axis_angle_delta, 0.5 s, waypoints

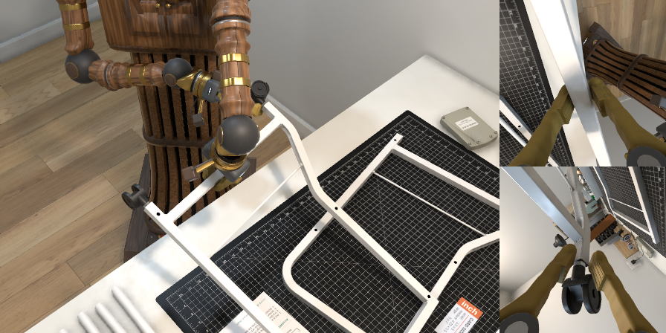R 354 233 977, 40 91 -11, -75 26 -61, 19. L 558 156 965, -27 -25 -93, -56 -75 36, 17. Camera 1299 251 1878, -65 -2 -76, -5 100 1

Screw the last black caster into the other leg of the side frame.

right position: -0.2 0.3 0.5; rotation: -0.04 -0.98 0.21 0.2
left position: -0.1 -0.1 0.1; rotation: 0.16 0.84 0.52 0.9; gripper: 0.0
